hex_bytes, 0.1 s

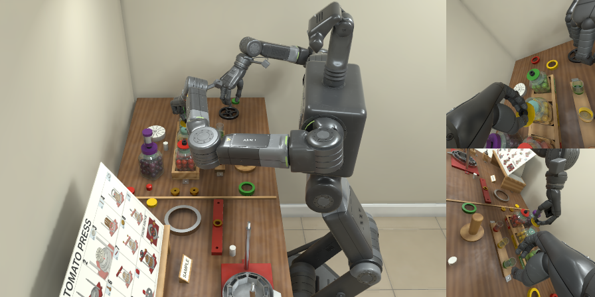R 41 998 1532, 0 100 0, -74 0 -67, 26, tips 15 26 124, 23 67 126, 6 67 125, -10 40 66, -21 39 60. L -132 1004 1415, 1 100 0, 54 -1 -84, 10, tips 15 -34 124, 24 -57 125, 6 -61 125, -10 -43 56, -22 -42 51. Base. Camera 1191, 0 63 78, 100 0 0

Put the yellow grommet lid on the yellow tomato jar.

800800800800800800B9880080080080080080080080080080080080080080080081E7BE84C8037FE7DEFFF800800800800800800800800800800800800800800800800800800
